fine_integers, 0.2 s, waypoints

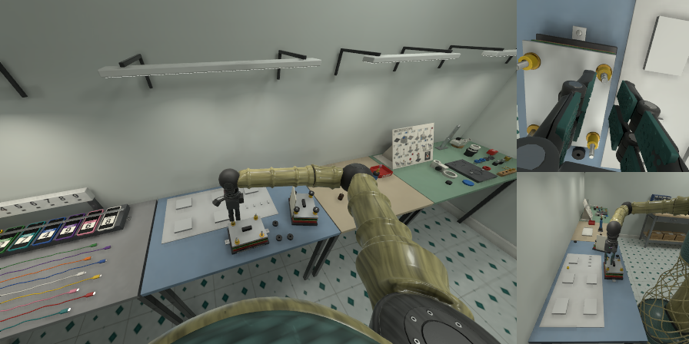R 653 -83 140, 0 0 -100, 99 -16 0, 27. Base. Camera 131 -28 829, 73 -25 -64, -32 -95 0
65292,-8259,13982,-23936,-20346,-47,2693,0,0,0

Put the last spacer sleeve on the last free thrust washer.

70714,-9306,13432,-20919,-23591,-148,2693,-47,0,-5
